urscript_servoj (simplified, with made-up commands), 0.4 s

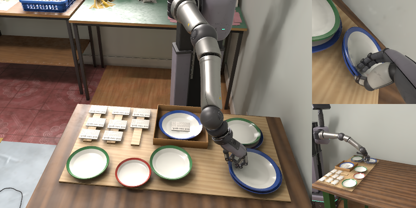R joints 93 -7 -24 39 -108 53 83, 643 -90 42, -1 -3 -100, 50 86 -3, 13, tips 13 29 102, 20 54 104, 5 56 105, -8 34 49. Torso joints 741. Base. Camera 1228 -450 796, -77 13 -62, 16 99 1
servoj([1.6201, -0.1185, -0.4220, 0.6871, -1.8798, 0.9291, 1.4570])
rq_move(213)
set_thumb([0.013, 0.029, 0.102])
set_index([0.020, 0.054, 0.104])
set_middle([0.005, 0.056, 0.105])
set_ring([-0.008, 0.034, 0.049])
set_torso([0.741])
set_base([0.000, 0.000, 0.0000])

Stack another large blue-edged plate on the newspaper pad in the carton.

servoj([1.6561, -0.0754, -0.3371, 0.7718, -1.7907, 0.9182, 1.2959])
rq_move(255)
set_thumb([0.015, 0.046, 0.096])
set_index([0.019, 0.043, 0.101])
set_middle([0.005, 0.044, 0.100])
set_ring([-0.008, 0.035, 0.048])
set_base([0.000, 0.000, 0.0001])
